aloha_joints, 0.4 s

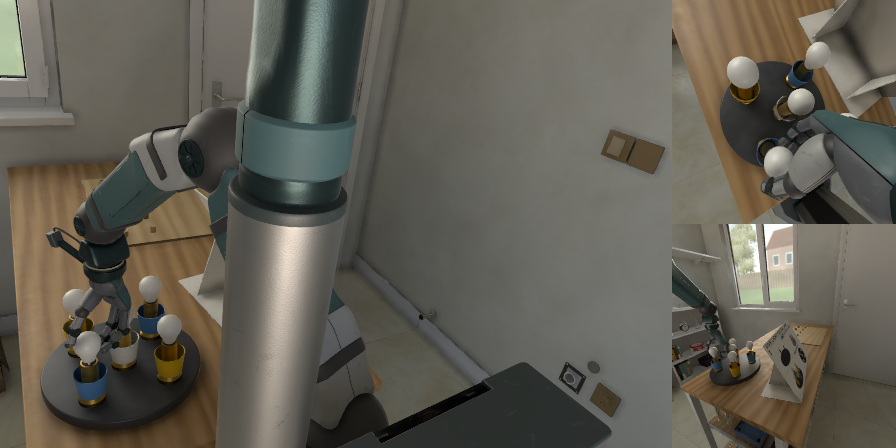R joints -17 33 99 48 83, 540 183 158, -25 55 -80, 32 -73 -60, 53, tips 15 13 125, 22 81 126, 4 80 125. Torso joints 614. Base. Camera -235 280 796, 71 -55 -44, -55 -82 14
[-0.296, 0.571, 1.733, 0.846, 1.446, 0.55, 0.015, 0.013, 0.125, 0.022, 0.081, 0.126, 0.004, 0.080, 0.125, 0.614, 0.000, 0.000, 0.000]

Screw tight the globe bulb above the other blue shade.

[-0.310, 0.651, 1.592, 0.905, 0.557, 0.55, 0.015, 0.012, 0.125, 0.022, 0.081, 0.126, 0.004, 0.081, 0.125, 0.614, 0.000, 0.000, 0.000]
